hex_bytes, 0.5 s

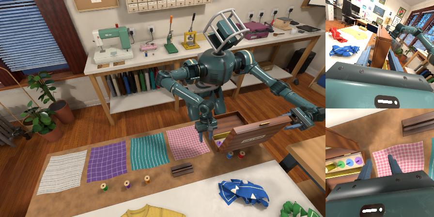R 200 739 505, 6 97 -25, -97 0 -23, 46. L 569 617 501, -97 0 -23, -23 -17 96, 50. Base. Camera 864, -4 69 72, 100 6 0

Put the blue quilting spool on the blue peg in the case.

99497D8A37F67857FA94F8027FF84880080080095D800800800
